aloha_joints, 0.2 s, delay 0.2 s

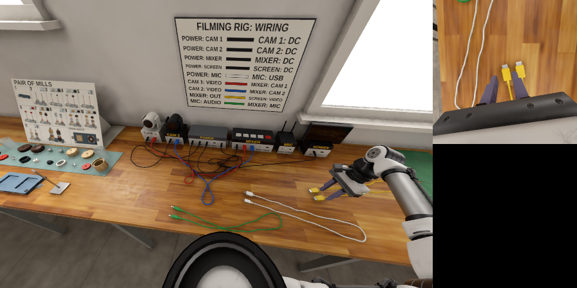R joints 92 86 -91 78 104 -98 -117, 586 -408 904, -9 32 -94, 97 25 -1, 30. Torso joints 668. Base. Camera 251 10 1463, 71 8 -70, 12 -99 0
[1.600, 1.509, -1.585, 1.359, 1.813, -1.710, -2.039, 0.28, 0.668, 0.000, 0.000, 0.000]

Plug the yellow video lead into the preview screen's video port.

[1.595, 1.467, -1.631, 1.344, 1.780, -1.658, -2.054, 0.28, 0.670, 0.000, 0.000, 0.000]
